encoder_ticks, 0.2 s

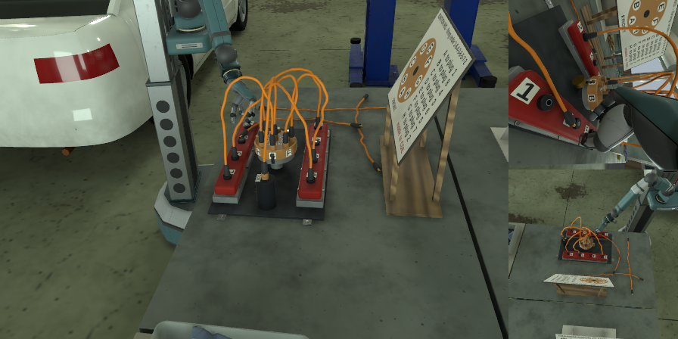R joints 69 50 91 -11 -49, 295 -655 970, -30 -50 -81, 85 -52 1, 17, tips 15 24 124, 15 69 125, 6 44 75. Torso joints 724. Base. Camera 430 -2005 1660, -6 84 -55, 100 3 -7
2833,2617,3080,1923,1485,17,15,24,124,15,69,125,6,44,75,724,0,0,2048

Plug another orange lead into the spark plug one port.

2830,2637,3068,1906,1460,17,14,24,124,16,69,125,6,44,74,724,0,0,2048
